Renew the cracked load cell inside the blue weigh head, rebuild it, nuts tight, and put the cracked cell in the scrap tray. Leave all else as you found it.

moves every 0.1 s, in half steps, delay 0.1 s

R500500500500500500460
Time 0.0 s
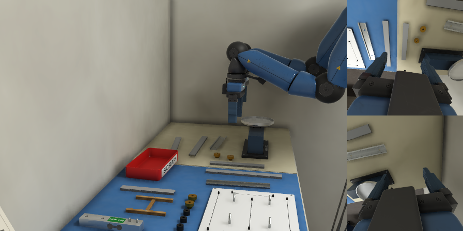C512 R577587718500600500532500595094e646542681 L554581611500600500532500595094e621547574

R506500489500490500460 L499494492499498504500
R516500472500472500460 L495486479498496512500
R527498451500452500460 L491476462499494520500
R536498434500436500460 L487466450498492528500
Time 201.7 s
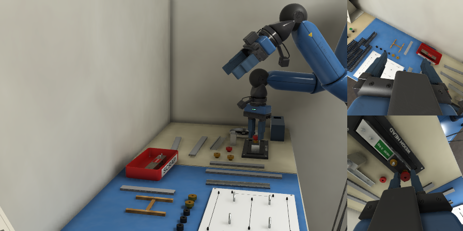C512 R580607643499600500573501432031e659547656 L539533544426566490487500599094e639550556

R500500500500452500500
R500498500500408500500
R500498500500388500500
R502500500500384500500
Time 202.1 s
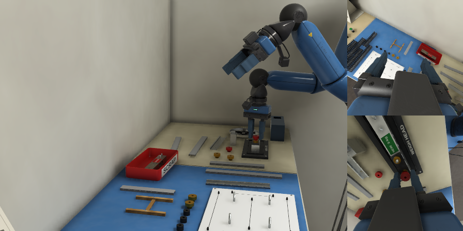C512 R580607643499600500592501462031e659547656 L539533544426566490487500599094e639550556

R502500500500384500500
R500500500502386500500
R500500500502386500500
R500500498500384500500
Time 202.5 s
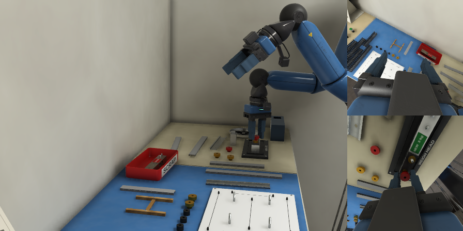C512 R580607643499600500589501546031e659547656 L539533544426566490487500599094e639550556

R500498500500384500500
R500498500502386500500
R500500500502386500500
R500500500500384498500
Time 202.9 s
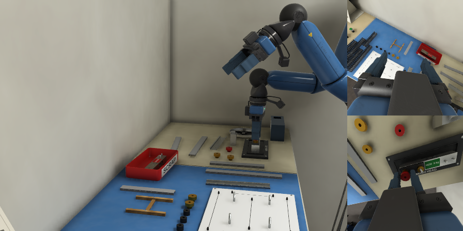C512 R580607643499600500522500598031e659547656 L539533544426566490487500599094e639550556

R500500500500384498500
R500500500500386500500
R500500500500386500500
R500498500500384500500
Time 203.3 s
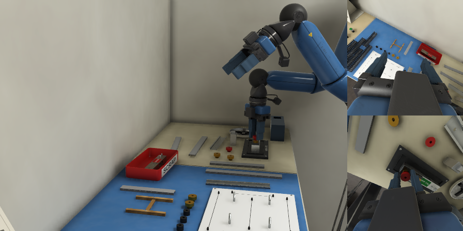C512 R580607643500600500439500579031e659547656 L539533544426566490487500599094e639550556

R500498500500386502500
R502500500500386502500
R502500500502384500500
R500500500502384500500
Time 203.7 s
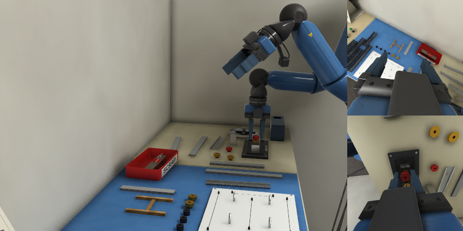C512 R580607643499600499401499515031e659547656 L539533544426566490487500599094e639550556

R500500500500386500500
R500498500500386500500
R500498500500384500500
R500500500500392500469
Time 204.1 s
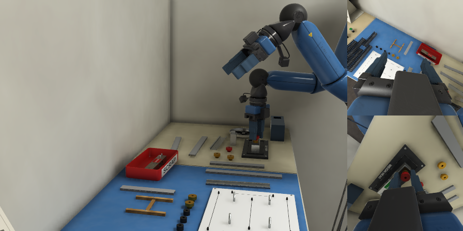C512 R580607643500600500432500426031e659547656 L539533544426566490487500599094e639550556

R500500500500434500500
hold
R500500500500496502500
hold
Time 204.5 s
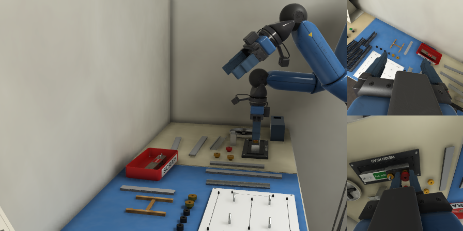C512 R580607643500600500477500403025e659547656 L539533544426566490487500599094e639550556

R500498500500500500500
hold
hold
R500498500500550500500
R500498500500598500500
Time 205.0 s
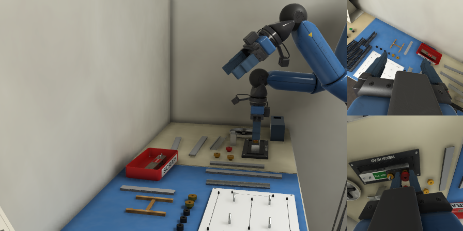C512 R580607643499600500474500404024e659547656 L539533544426566490487500599094e639550556

R500498500500614500500
R500498500500616500500
R500498500500616500500
R500498500498616500500
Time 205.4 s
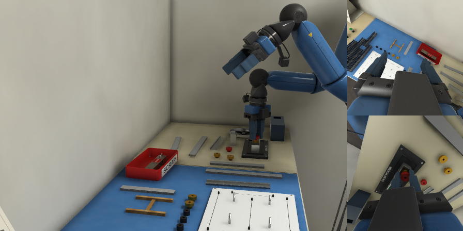C512 R580607643499600500415500448024e659547656 L539533543426566490487500599094e639550556

R500498500498616500500
R500498500500618500500
R502498500500618500500
R502498500500616500500
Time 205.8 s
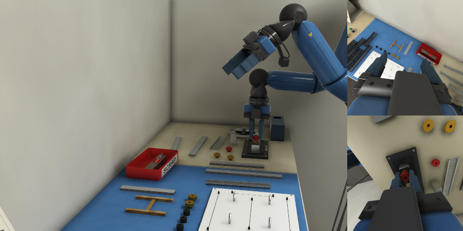C512 R580607643500600500406499533024e659547656 L539533544426566490487500599094e639550556

R502498500500616500500
R502498500498616500500
R502498500498616500500
R502498500498616500500
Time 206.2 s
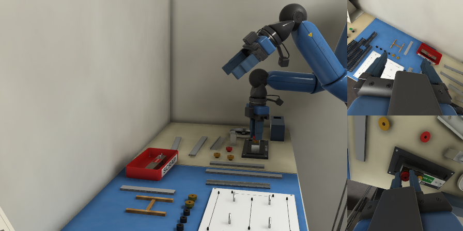C512 R580607643500600500476500597024e659547656 L539533543426566490487500599094e639550556

R502498500498616500500
R502498498498616502500
R502498498498618502500
R502498498498616500500
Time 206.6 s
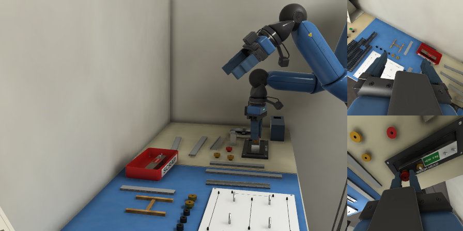C512 R580607643500600501559500580024e659547656 L539533544426566490487500599094e639550556

R502498498498616500500
R502498498498616502500
R502498498498616502500
R500498498500616502500
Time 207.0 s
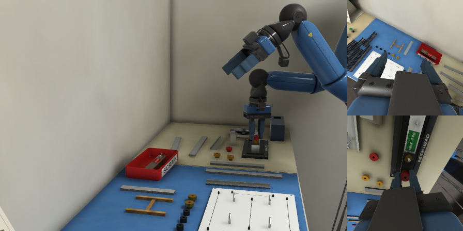C512 R580607643500600500600500505024e659547656 L539533544426566490487500599094e639550556

R500498498500616502500
R500498498500610502510
R500498498500568502507
R500498498500524502500
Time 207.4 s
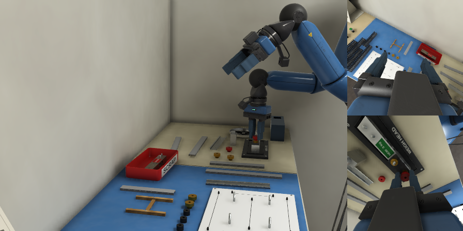C512 R580607643500600500573500431024e659547656 L539533544426566490487500599094e639550556

hold
R502498500500492500500
R500500502500450500500
R500500502500408500500
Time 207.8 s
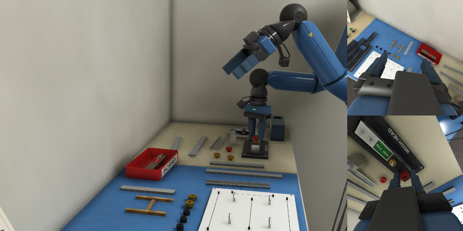C512 R580607643500600500575500433031e659547656 L539533543426566490487500599094e639550556

R500500500500390500500
R500500500500386500500
R500500500502384500500
R500498500502384500500
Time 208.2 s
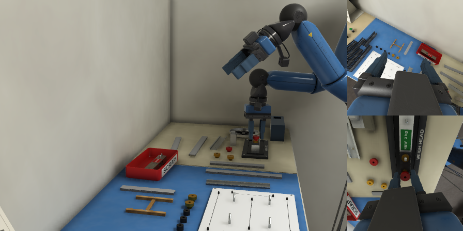C512 R580607643500600500600500499031e659547656 L539533544426566490487500599094e639550556

R500498500500384500500
R500500500500386500500
R500500500500386500500
R502500500500384500500
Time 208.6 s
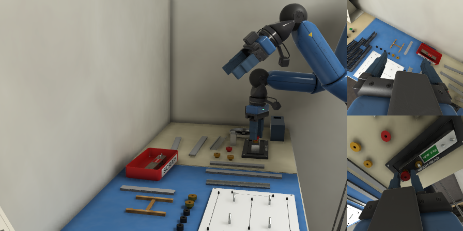C512 R580607643499600500556501583031e659547656 L539533544426566490487500599094e639550556

R502498500502384500500
R500498500502386500500
R500500500500386500500
R500500500500384500500
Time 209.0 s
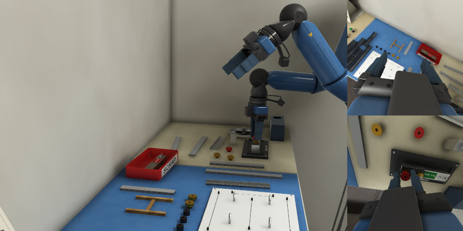C512 R580607643499600500473500596031e659547656 L539533544426566490487500599094e639550556

R500500500502384500500
R500500500502386500500
R500500500500386500500
R500498500500386500500
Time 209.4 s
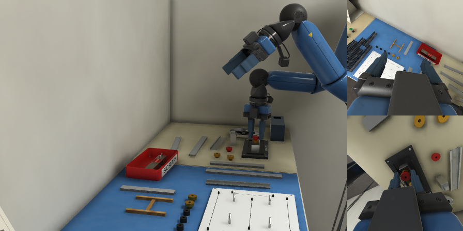C512 R580607643499600500409499541031e659547656 L539533544426566490487500599094e639550556

R500498500502384500500
R500500500502384500500
R500500500500386500500
R500500500500386500500
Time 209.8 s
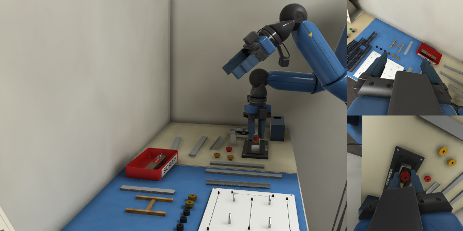C512 R580607643500600500410500456031e659547656 L539533544426566490487500599094e639550556

R502498500500384500500
R502498500500392500469
R500500500500434500500
R500500500500476500500
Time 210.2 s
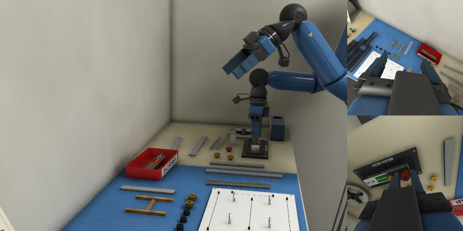C512 R580607643500600500463500407031e659547656 L539533544426566490487500599094e639550556

hold
hold
hold
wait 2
R500500500500546500500
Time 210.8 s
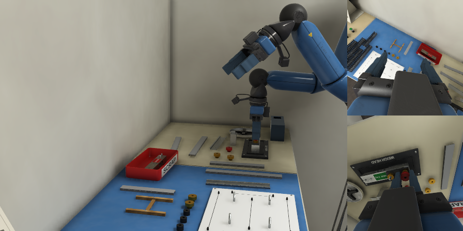C512 R580607643500600500473500404024e659547656 L539533544426566490487500599094e639550556

R500500500500592500500
R500500500500606500500
R500500500500606500500
R500500500500608500500
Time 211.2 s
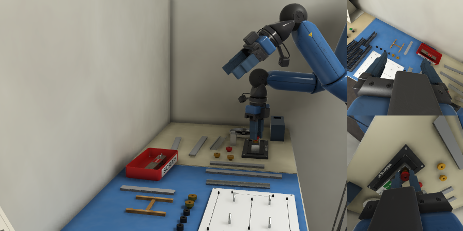C512 R580607643500600500427500431024e659547656 L539533543426566490487500599094e639550556

R500500500500608500500
R500500500500606500500
R500498500500608500500
R502498500500608500500
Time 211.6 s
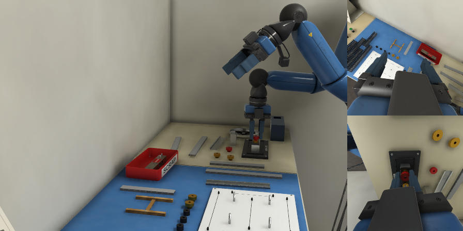C512 R580607643500600500401500516024e659547656 L539533544426566490487500599094e639550556

R502498500500606500500
R502498500500608500500
R502498500500608500500
R502498500500606502500
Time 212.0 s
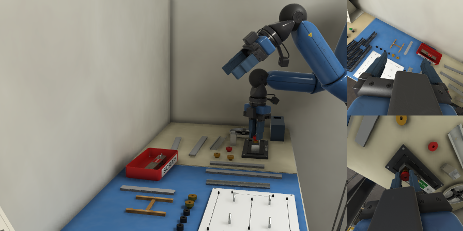C512 R580607643500600500444500583024e659547656 L539533544426566490487500599094e639550556

R502498500500608502500
R502498500500608500500
R502498500498608500500
R502498500498608500500
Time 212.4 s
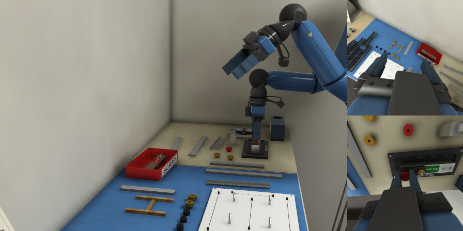C512 R580607643499600500521500598024e659547656 L539533544426566490487500599094e639550556

R502498498498606500500
R502498498498606500500
R502498498498608500500
R500498500500608500500
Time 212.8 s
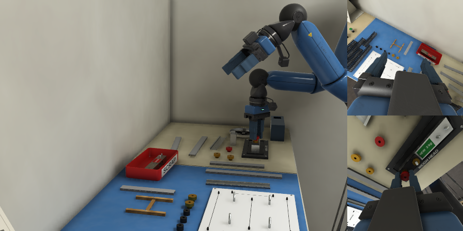C512 R580607643500600500585500552024e659547656 L539533544426566490487500599094e639550556

R500498500500608500500
R500498500500610500500
R500498500500610500500
R502498500500612500500
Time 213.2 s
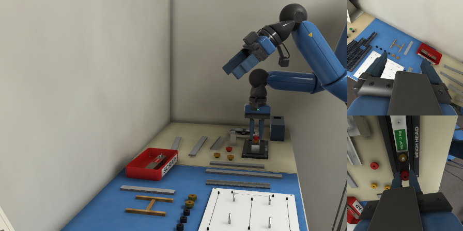C512 R580607643500600500599500485023e659547656 L539533543426566490487500599094e639550556

R502498500500606502500
R502498500500568500500
R502498500500526500500
hold
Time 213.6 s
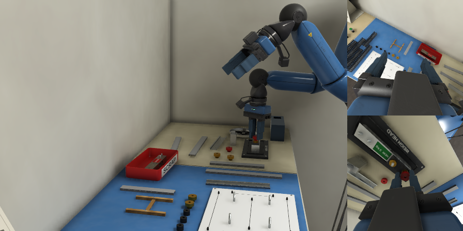C512 R580607643500600500568500427025e659547656 L539533544426566490487500599094e639550556

hold
R502498500500530500500
R502498500500554500500
R500498500500540500500
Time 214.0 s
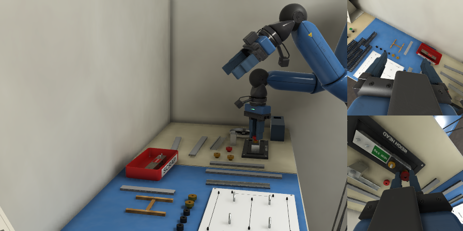C512 R580607643499600500559500419024e659547656 L539533544426566490487500599094e639550556

hold
hold
R500498498500504500510
R500498498500504500508
hold
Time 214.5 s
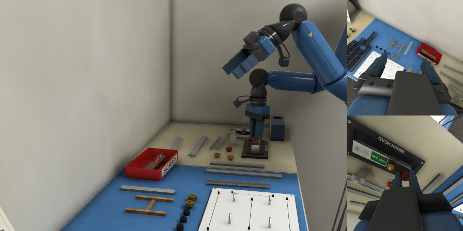C512 R580607643500600500545500411023e659547656 L539533544426566490487500599094e639550556

hold
R500496500
R500476500500500500500
R500454502500496500500
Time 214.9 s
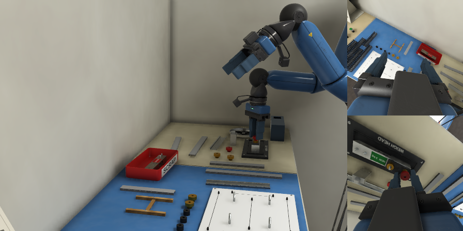C512 R580606643500600500544500410031e659547656 L539533543426566490487500599094e639550556

R495448503500480500500
R489456505500462500503
R481474507500442500500
R476490511500424500500
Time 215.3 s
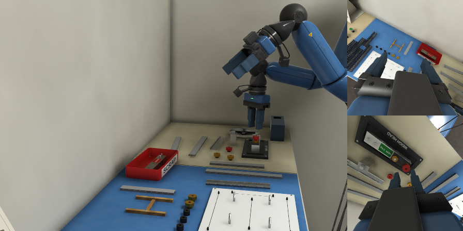C512 R578596644499600500562501421031e658547656 L539533544425566490487500599094e639550556

R474498510500412498500
R470500510500408500500
R470500512500406500500
R472498512500406500500
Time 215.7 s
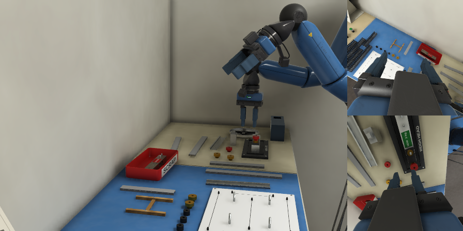C512 R572596646500600500597500476034e652545656 L539533544426566490487500599094e639550556

R472498512500406500500
R472500510500406500500
R472500510500406502500
R472500512500406502500
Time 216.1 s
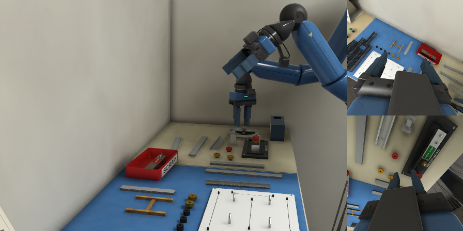C512 R566595648500600500593500537034e646542656 L539533544426566490487500599094e639550556

R472498512502406500500
R472502512502408500500
R472516510500412500500
R477534509500418500500
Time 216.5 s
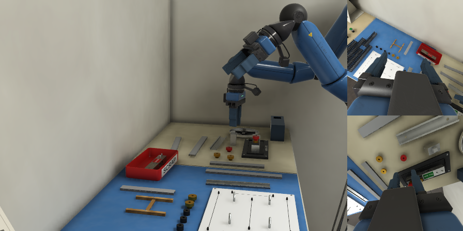C512 R559596651500600500539500592034e640539657 L539533544426566490487500599094e639550556

R483558508500436500500
R487574506500456500500
R493570503500476502500
R498552502500492502500
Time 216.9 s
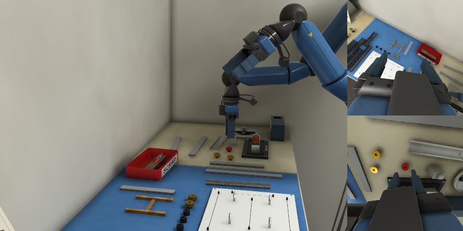C512 R556608652501600500499500600034e634535657 L539533544426566490487500599094e639550556

R500528500
R500506500
hold
hold
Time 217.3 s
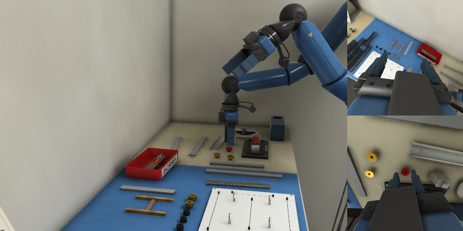C512 R556615653500600500495500600034e632534657 L539533544426566490487500599094e639550556

hold
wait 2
R500514500500498500500
R500530500
R500532500
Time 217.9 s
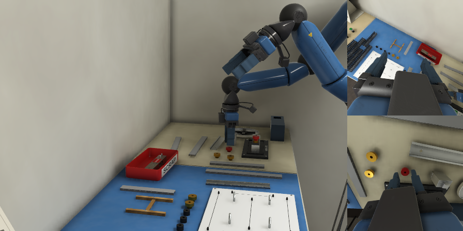C512 R556616653500600500494500600034e632534657 L539533544426566490487500599094e639550556

R500524500
R498512500
R500504500
hold
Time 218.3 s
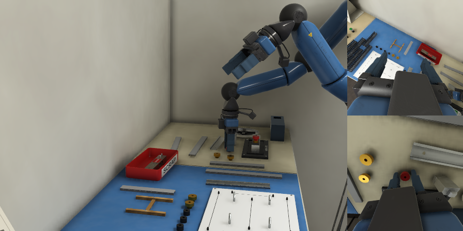C512 R555622653500600500494500600034e629531657 L539533544426566490487500599094e639550556

R502500500500500500466
hold
hold
hold
hold
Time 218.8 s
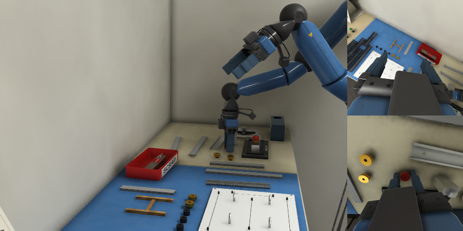C512 R555622653500600500494500600026e629531657 L539533544426566490487500599094e639550556

hold
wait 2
R500476500
R500448498
R504422499500494500500
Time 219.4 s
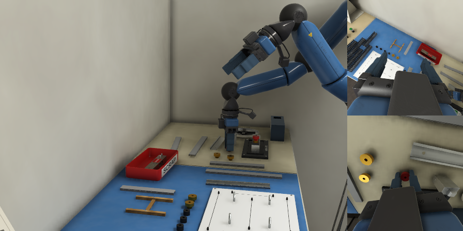C512 R555620653500600500494500600025e630532657 L539533544426566490487500599094e639550556

R506406501500484500500
R512406502500466500500
R518418501500448498500
R522444499500430498500
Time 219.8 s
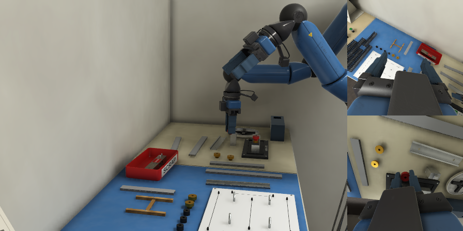C512 R557601653499600500481500598025e637537657 L539533544426566490487500599094e639550556

R526466502500416498500
R530486502500410500500
R528496502500408500500
R530500500502408500500
